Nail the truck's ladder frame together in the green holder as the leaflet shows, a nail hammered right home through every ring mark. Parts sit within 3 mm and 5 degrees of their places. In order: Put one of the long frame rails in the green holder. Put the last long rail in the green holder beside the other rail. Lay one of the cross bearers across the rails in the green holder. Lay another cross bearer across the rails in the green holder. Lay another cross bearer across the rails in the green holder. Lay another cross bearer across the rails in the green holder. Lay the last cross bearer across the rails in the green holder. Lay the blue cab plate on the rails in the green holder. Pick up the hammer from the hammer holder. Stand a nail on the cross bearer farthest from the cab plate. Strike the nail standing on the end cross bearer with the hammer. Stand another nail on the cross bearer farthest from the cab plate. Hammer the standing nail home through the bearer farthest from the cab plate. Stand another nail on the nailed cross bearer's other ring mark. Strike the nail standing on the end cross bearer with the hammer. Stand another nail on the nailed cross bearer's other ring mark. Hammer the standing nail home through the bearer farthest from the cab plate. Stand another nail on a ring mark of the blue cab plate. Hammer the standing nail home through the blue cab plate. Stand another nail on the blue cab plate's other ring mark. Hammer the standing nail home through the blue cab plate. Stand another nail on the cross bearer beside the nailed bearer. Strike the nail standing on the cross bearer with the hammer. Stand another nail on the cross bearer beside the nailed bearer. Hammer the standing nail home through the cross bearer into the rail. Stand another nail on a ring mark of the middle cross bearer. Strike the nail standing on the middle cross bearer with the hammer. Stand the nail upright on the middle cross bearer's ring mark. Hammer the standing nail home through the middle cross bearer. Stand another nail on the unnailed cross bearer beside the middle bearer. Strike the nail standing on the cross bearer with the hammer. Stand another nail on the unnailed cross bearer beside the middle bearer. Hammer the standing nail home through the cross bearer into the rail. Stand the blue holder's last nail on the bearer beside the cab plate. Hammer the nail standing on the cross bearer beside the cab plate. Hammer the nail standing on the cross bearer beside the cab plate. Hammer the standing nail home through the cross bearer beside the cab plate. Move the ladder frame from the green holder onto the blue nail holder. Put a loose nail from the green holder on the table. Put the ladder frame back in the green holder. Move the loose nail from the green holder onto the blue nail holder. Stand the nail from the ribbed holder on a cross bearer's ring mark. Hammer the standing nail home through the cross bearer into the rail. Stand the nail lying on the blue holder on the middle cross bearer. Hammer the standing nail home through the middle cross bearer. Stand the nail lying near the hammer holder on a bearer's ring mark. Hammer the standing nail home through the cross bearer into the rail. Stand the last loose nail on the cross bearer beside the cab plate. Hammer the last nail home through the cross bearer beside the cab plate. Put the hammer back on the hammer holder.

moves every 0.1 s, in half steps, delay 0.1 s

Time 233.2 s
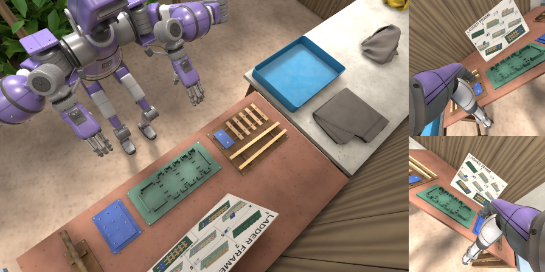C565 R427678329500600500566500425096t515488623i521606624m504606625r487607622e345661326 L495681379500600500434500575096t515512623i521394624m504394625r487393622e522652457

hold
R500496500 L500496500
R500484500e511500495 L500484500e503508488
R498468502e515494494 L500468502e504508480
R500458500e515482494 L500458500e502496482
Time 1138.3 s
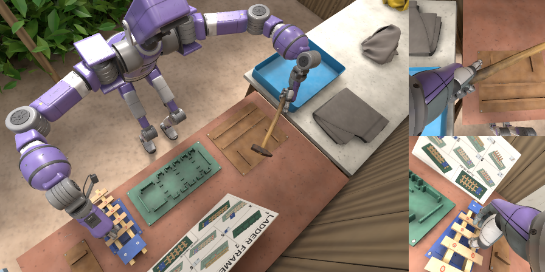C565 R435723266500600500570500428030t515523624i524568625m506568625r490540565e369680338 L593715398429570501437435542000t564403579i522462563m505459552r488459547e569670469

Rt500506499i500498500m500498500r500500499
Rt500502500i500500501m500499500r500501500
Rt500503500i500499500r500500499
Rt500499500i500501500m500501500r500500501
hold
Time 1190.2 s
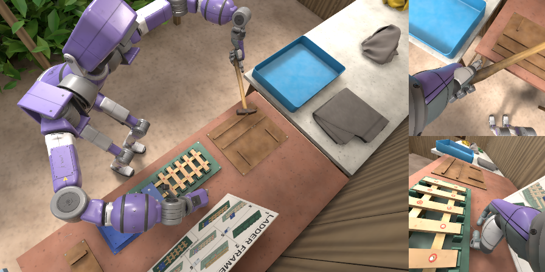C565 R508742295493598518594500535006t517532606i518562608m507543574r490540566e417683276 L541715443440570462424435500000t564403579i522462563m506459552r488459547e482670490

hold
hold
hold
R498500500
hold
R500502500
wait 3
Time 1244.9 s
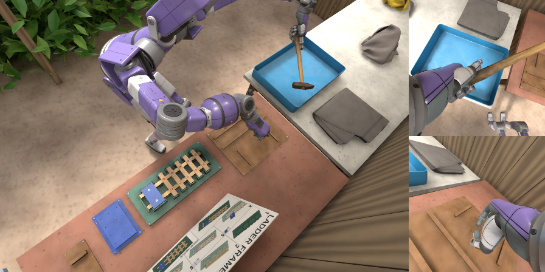C565 R575730363502600508591501457003t518533606i518561608m506544574r490540566e485663336 L607693465434570473425435514000t564403579i522462563m506459552r488459547e558662517

R504504500502462500500
R502506500504464500500
R502506498502464498500
R504504498502462498500
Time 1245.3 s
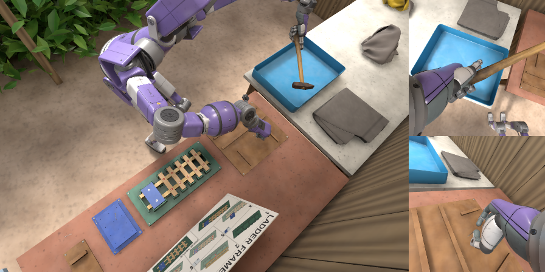C565 R575731363500599510599502484003t518533606i518561608m506544574r490540566e483666334 L607693465434570473425435514000t564403579i522462563m506459552r488459547e558662517

R504506498502462500500
R504506498502464500500e504520498
R502506498502464500500
R502504498502462500500
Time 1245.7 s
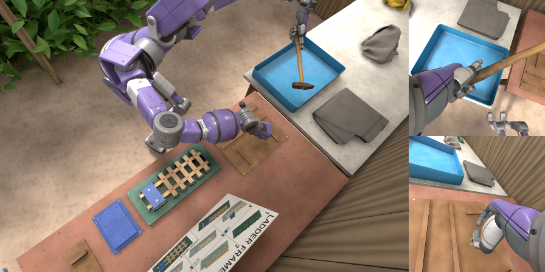C565 R576732363497599511599502512003t518533606i518561608m506544574r490540566e483671333 L607693465434570473425435514000t564403579i522462563m506459552r488459547e558662517

R502506496502462500500
R504506496502462498500
R504506498502464498500
R502506498502464500500
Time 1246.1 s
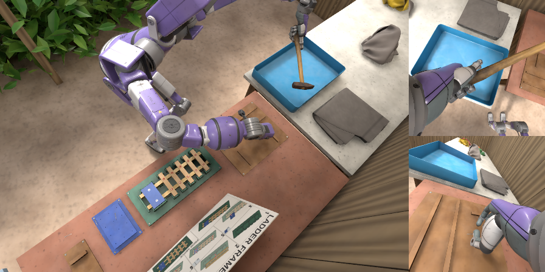C565 R577733362494599512592501539003t518533606i518561608m506544574r490540566e486679334 L607693465434570473425435514000t564403579i522462563m506459552r488459547e558662517

R502506498502466500500
R502506500500474498500
R502504500500482498500
R500500500500490500500
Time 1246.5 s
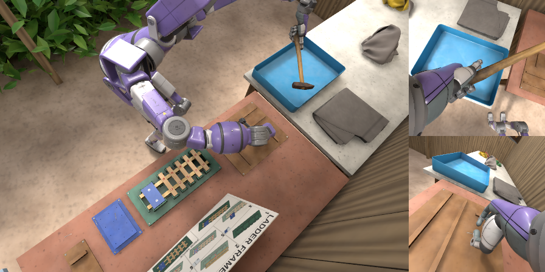C565 R577734362492599511582500558003t518533606i518561608m506544574r490540566e490683337 L608693465434570473425435514000t564403579i522462563m506459552r488459547e558662517

R500500500
hold
hold
R500514498e502500502
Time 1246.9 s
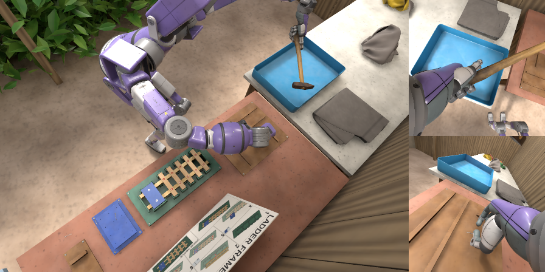C565 R577734362492599511580500560003t518533606i518561608m506544574r490540566e491683337 L607693465434570473425435514000t564403579i522462563m506459552r488459547e558662517

R500528498e504506502
R502528498
R500522498
R500516500
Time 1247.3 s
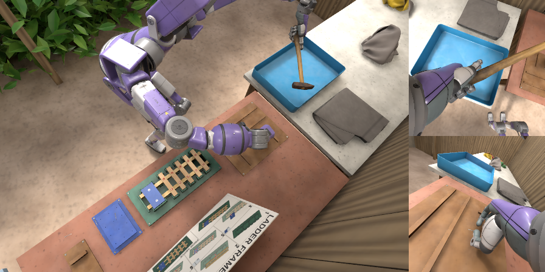C565 R578739362491599511580500560003t518533606i518561608m506544574r490540566e491685338 L607693465434570473425435514000t564403579i522462563m506459552r488459547e558662517

R500516500
R500510500
R500504500
hold
